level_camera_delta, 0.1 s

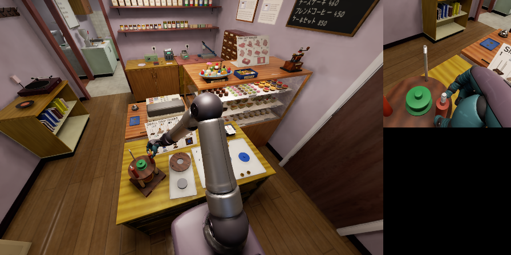R -264 693 467, -35 87 -34, -70 -1 71, 20, tips 16 23 124, 15 71 125, 6 43 74, -10 41 66, -21 39 58. Base. Camera 979, 0 70 72, 100 0 0

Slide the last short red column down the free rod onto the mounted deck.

R505489505500500500499t500500500i500500500m500500499r500500499l500500501 B500500500
